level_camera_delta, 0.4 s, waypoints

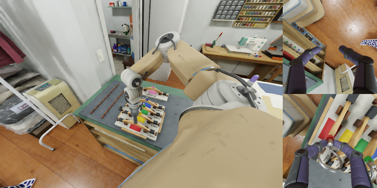R -37 529 328, 0 100 0, -11 0 99, 11, tips 0 -13 146, 0 14 147. L -433 421 -31, 0 100 -1, -91 0 -42, 41, tips 0 29 146, 0 -29 146. Base. Head -48 43. Camera 649, 0 68 73, 100 0 0

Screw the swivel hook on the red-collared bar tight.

R500502500500534500489t500532479i500455467 L500500500i500499500 B500500500
